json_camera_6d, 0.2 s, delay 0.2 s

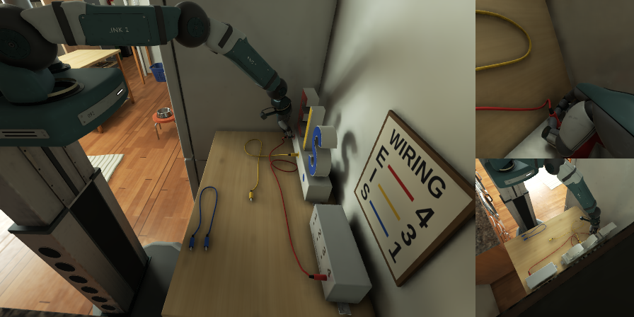R 225 -81 921, 46 87 14, 4 -18 98, 0, tips 22 37 104, 19 56 107, 6 45 63. Base. Camera 541, -3 -79 -62
{"arm": {"position": [0.225, -0.081, 0.921], "rotation": [-0.885, 0.450, 0.120, 0.040, -0.184, 0.982], "gripper": 0.000, "thumb": [0.022, 0.037, 0.104], "index": [0.019, 0.056, 0.107], "middle": [0.006, 0.045, 0.063]}, "base": [0.000, 0.000, 0.000]}

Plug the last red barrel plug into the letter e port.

{"arm": {"position": [0.236, -0.083, 0.919], "rotation": [-0.884, 0.450, 0.128, 0.045, -0.189, 0.981], "gripper": 0.000, "thumb": [0.021, 0.059, 0.090], "index": [0.024, 0.033, 0.090], "middle": [0.006, 0.044, 0.063]}, "base": [0.000, 0.000, 0.000]}
